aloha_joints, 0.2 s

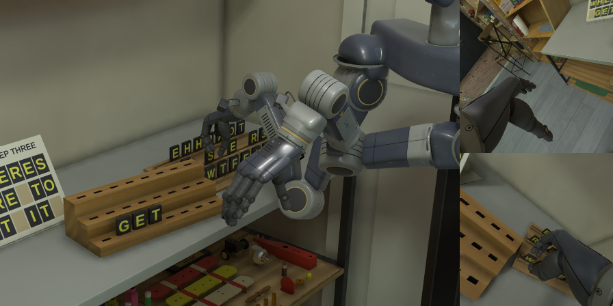R joints 5 30 51 123 -26 -97 -9, 312 -508 130, 3 -7 -100, 40 -91 8, 20, tips 16 30 124, 24 64 125, 7 65 125, -10 40 66, -21 39 59. L joints -56 76 53 104 -60 -98 -32, 505 114 261, 0 0 -100, -100 0 0, 96, tips 15 12 123, 21 -106 124, 4 -106 125, -13 -107 122, -28 -104 102. Torso joints 562. Base. Camera 1078 1220 843, -40 -85 -36, -91 42 2
[-0.981, 1.333, 0.927, 1.821, -1.050, -1.716, -0.551, 1.00, 0.015, 0.012, 0.123, 0.021, -0.106, 0.124, 0.004, -0.106, 0.125, -0.013, -0.107, 0.122, -0.028, -0.104, 0.102, 0.086, 0.523, 0.892, 2.154, -0.457, -1.691, -0.153, 0.21, 0.016, 0.030, 0.124, 0.024, 0.064, 0.125, 0.007, 0.065, 0.125, -0.010, 0.040, 0.066, -0.021, 0.039, 0.059, 0.562, 0.000, 0.000, 0.000]

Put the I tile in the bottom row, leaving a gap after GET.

[-0.980, 1.334, 0.926, 1.820, -1.051, -1.717, -0.551, 1.00, 0.015, 0.012, 0.123, 0.021, -0.106, 0.124, 0.004, -0.106, 0.125, -0.013, -0.107, 0.122, -0.028, -0.104, 0.102, 0.238, 0.554, 0.957, 2.156, -0.348, -1.710, -0.331, 0.21, 0.016, 0.029, 0.124, 0.024, 0.064, 0.125, 0.006, 0.064, 0.125, -0.010, 0.040, 0.066, -0.021, 0.039, 0.059, 0.562, 0.000, 0.000, 0.000]
